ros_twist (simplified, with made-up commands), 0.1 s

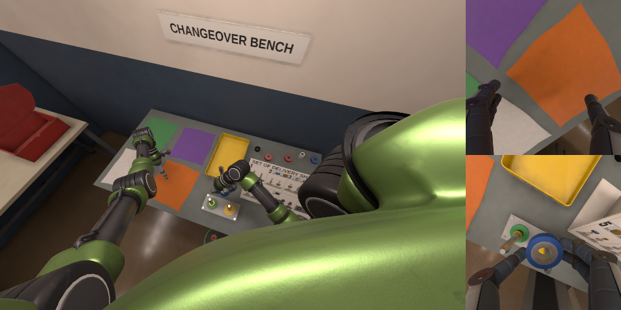R 310 -64 179, 0 0 -100, -10 -99 0, 48, tips 0 -32 145, 12 32 146, -12 33 146. L 599 221 123, 0 0 -100, -100 0 0, 126, tips 0 75 145, 12 -74 147, -12 -74 147. Base. Head -22 62. Camera 93 -24 981, 43 -17 -88, -37 -93 0

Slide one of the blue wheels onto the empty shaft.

right_twist: {linear: {x: -0.063, y: 0.002, z: -0.003}, angular: {x: 0.00, y: 0.00, z: 0.00}}
right_gripper: {position: 0.033}
right_thumb: {thumb_x: 0.000, thumb_y: 0.000, thumb_z: 0.000}
right_index: {index_x: 0.000, index_y: 0.000, index_z: 0.000}
right_middle: {middle_x: 0.000, middle_y: 0.000, middle_z: 0.000}
left_twist: {linear: {x: 0.000, y: 0.000, z: 0.000}, angular: {x: 0.00, y: 0.00, z: 0.00}}
left_gripper: {position: 0.126}
left_thumb: {thumb_x: 0.000, thumb_y: 0.000, thumb_z: 0.000}
left_index: {index_x: 0.000, index_y: 0.000, index_z: 0.000}
left_middle: {middle_x: 0.000, middle_y: 0.000, middle_z: 0.000}
cmd_vel: {linear: {x: 0.000, y: 0.000}, angular: {z: 0.00}}
head: {pan: 0.00, tilt: 0.00}
